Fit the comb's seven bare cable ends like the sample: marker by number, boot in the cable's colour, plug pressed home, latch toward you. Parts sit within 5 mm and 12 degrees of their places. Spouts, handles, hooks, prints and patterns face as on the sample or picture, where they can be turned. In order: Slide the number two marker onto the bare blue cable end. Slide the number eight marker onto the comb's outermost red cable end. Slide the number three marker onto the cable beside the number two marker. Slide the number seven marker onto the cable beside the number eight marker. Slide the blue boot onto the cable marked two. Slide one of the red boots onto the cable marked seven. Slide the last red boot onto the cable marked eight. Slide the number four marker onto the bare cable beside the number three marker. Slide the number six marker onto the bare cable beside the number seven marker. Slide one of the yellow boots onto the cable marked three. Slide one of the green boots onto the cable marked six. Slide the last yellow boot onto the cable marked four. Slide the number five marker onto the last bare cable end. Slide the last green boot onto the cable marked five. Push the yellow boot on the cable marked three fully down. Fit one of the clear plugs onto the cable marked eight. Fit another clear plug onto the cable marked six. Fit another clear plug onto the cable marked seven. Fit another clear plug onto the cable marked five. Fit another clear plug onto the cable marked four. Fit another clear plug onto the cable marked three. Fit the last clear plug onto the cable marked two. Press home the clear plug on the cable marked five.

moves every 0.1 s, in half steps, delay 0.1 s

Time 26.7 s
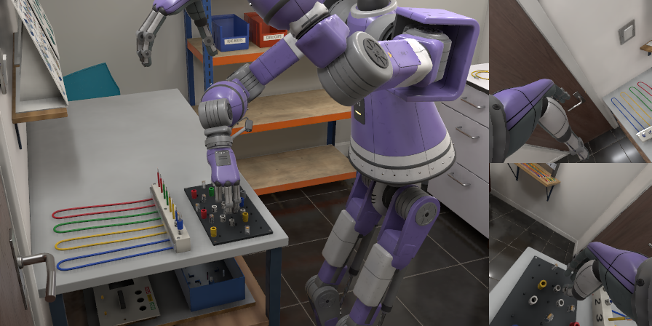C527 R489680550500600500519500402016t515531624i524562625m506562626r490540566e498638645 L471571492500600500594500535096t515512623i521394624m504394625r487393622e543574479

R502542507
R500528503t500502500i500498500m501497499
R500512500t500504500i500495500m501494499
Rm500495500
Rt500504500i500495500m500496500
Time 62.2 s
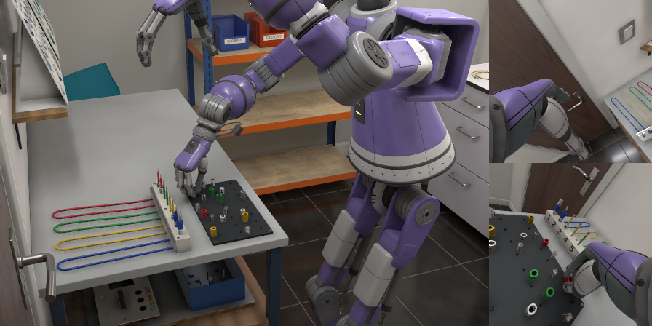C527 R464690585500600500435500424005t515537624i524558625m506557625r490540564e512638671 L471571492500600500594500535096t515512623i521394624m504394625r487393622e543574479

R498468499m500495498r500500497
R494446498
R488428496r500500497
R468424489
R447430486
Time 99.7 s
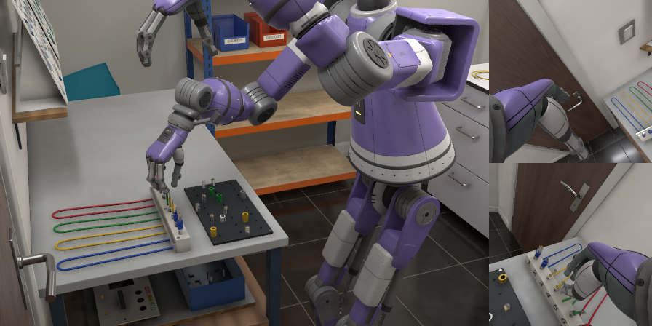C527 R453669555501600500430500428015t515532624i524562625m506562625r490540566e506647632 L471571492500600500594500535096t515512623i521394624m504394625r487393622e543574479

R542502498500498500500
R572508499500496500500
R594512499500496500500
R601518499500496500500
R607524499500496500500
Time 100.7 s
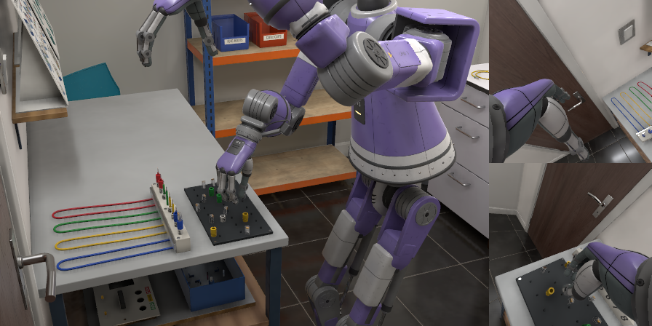C527 R494677555500600500435500424015t515532624i524562625m506562625r490540566e526659640 L471571492500600500594500535096t515512623i521394624m504394625r487393622e543574479

hold
R500500500
hold
R500502500
R503516503
R507532503
R509544505
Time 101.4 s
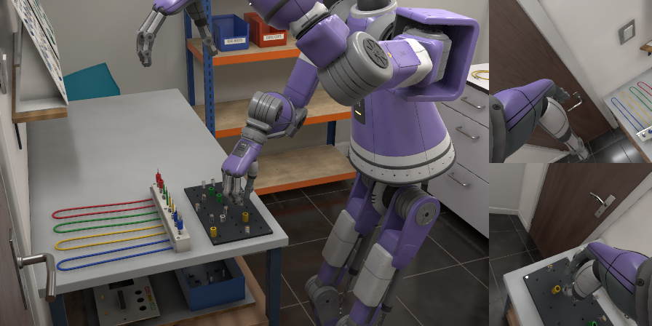C527 R496679555500600500435500424015t515532624i524562625m506562625r490540566e529660641 L471571492500600500594500535096t515512623i521394624m504394625r487393622e543574479

R507550503
R506540502
R502526501
R500514500
hold
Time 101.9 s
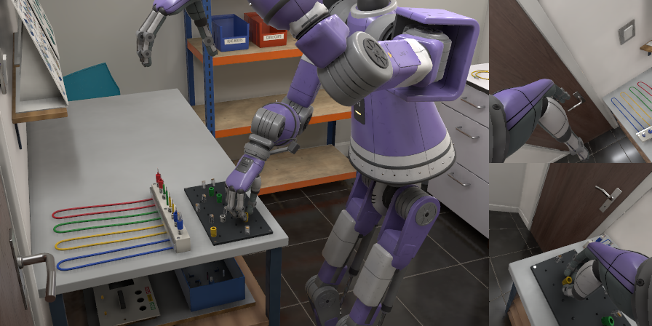C527 R498689556500600500435500424015t515532624i524562625m506562625r490540566e533661644 L471571492500600500594500535096t515512623i521394624m504394625r487393622e543574479

hold
Rt500502500m500498500
Rt500504500i500497500m500496500
hold
Rt500504500m500496500
Rt500504500i500497500m500496500
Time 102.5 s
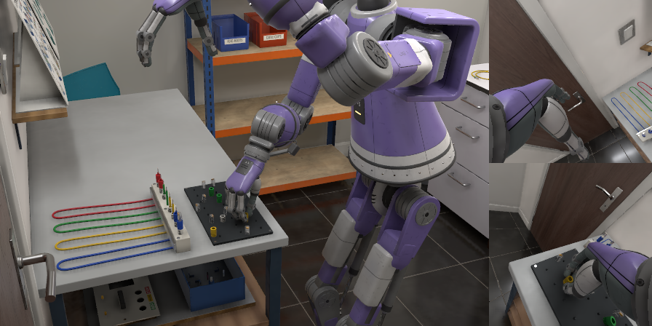C527 R498690556500600500435500424009t515535624i524560625m506558625r490540566e533661644 L471571492500600500594500535096t515512623i521394624m504394625r487393622e543574479

Rt500499500m500496500
Ri500501500m500495500
Rt501504499i499500500m500499499
Rt501510497i499498499m500498498r500500498
Rt501508498r500500497
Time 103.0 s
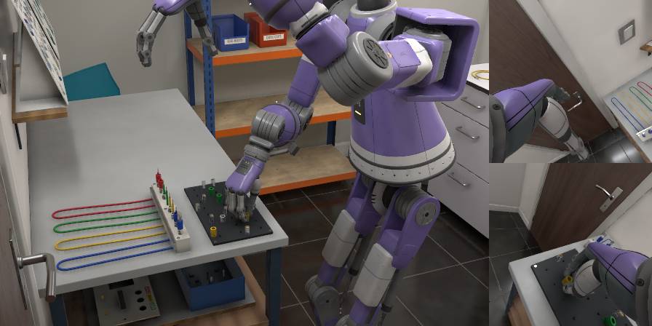C527 R498690556500600500435500424007t515536624i524560625m506554625r490540566e533661644 L471571492500600500594500535096t515512623i521394624m504394625r487393622e543574479

R500496500t500505499
R500480500t501504499i499496499r500500497
R496462499r500500497
R480440496e463490483
R458428492r500501498
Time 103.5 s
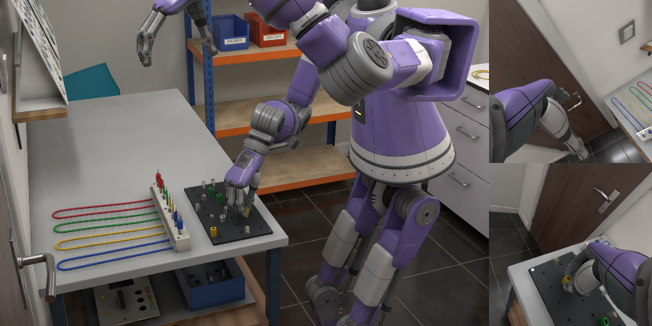C527 R497684556500600500435500424004t514538624i524560625m506553624r490540561e532661643 L471571492500600500594500535096t515512623i521394624m504394625r487393622e543574479

R432440486t501502500m500501501
R410456481
R401464479
R401468482r500500501
R401478482t501505499m500499500
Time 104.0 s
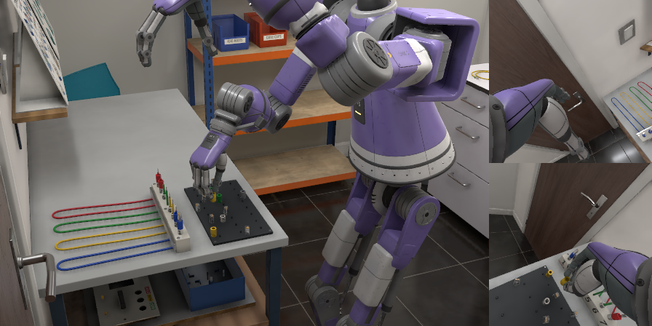C527 R478671551501600500435501424005t514537624i524560625m506554625r490541559e516654634 L471571492500600500594500535096t515512623i521394624m504394625r487393622e543574479

R403486480t502506498r500501500
R424494485i499495499m500499499r500501499
R448500491t502507498m500499499r500501498
R474502497i499493498m500499499r500501497
R494500498t501504499i499495498m500501500r500500498
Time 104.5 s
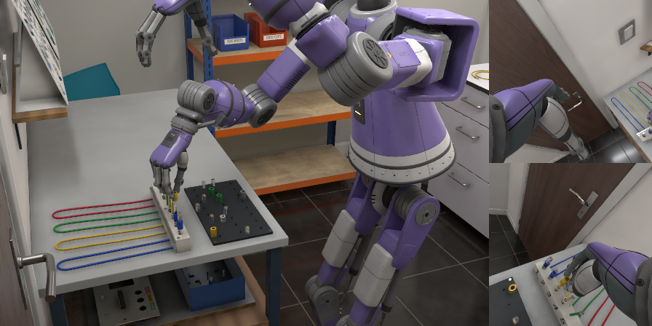C527 R456668547501600500435501424003t514538624i524560626m506553624r490542559e505647626 L471571492500600500594500535096t515512623i521394624m504394625r487393622e543574479

Rt501502500i500496499m500501501r500499500
Rr500499502
hold
R500498500r500500502
R502494501
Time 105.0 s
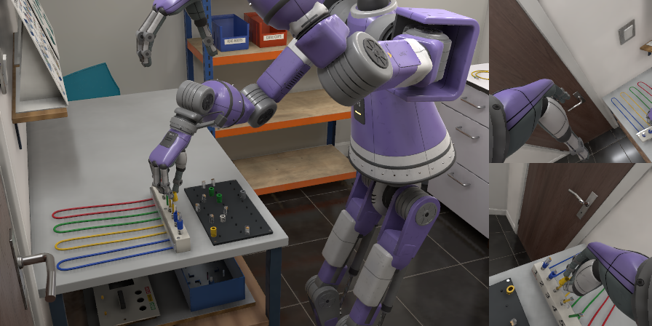C527 R456668547500600500435500424005t514537625i524560626m506554625r490542559e505646626 L471571492500600500594500535096t515512623i521394624m504394625r487393622e543574479

R500494500
hold
R500500500
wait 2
R496500502
R493500505
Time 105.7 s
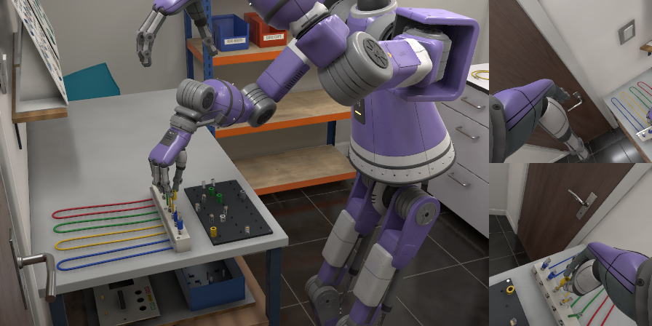C527 R456667547500600500435500424005t514537625i524560626m506554625r490542560e505646626 L471571492500600500594500535096t515512623i521394624m504394625r487393622e543574479

R493500505
Rt502504499
R500504500
R500508500
R500512500
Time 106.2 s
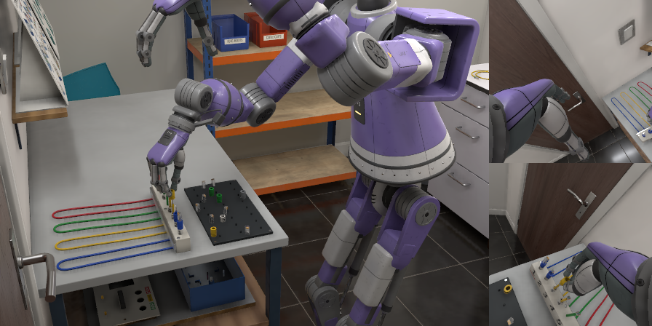C527 R454667547500600500435500424005t515537625i524560626m506554625r490542560e504646626 L471571492500600500594500535096t515512623i521394624m504394625r487393622e543574479

R502512501
R502510501
hold
hold
hold
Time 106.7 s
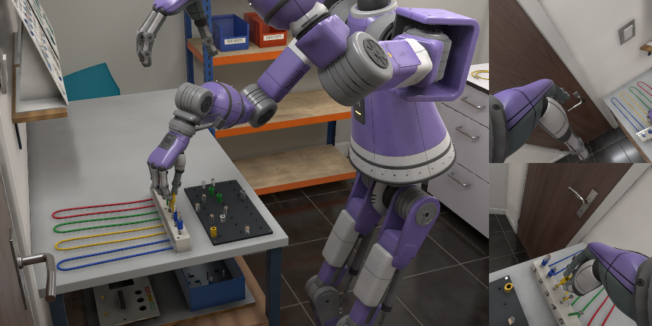C527 R455669548500600500435500424005t515537625i524560626m506554625r490542560e505647627 L471571492500600500594500535096t515512623i521394624m504394625r487393622e543574479

R500504500t502505498i498495498
R500508500i499496498m500499499
Rt501501500i500499500m500499500
Rt500499500i501501500m500501500
R500504500t500498500i500502500m500502500
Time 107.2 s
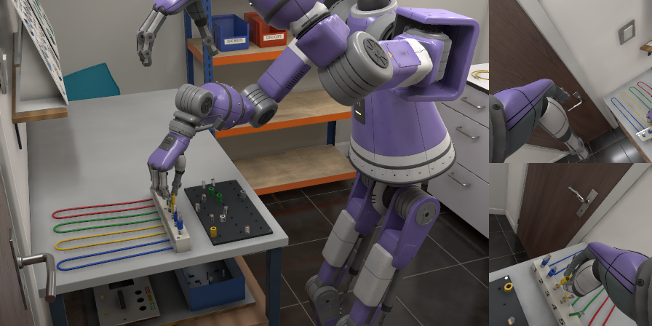C527 R455670548500600500435500424004t515537624i524560625m506553624r490542560e505647627 L471571492500600500594500535096t515512623i521394624m504394625r487393622e543574479

Rt500498500i500502500m500503500
Rt500497500i500503500m500504500
Rt500494500i500505500m500507500r500500501
Ri500503500m500507501r500499503
Ri499500500r500499504
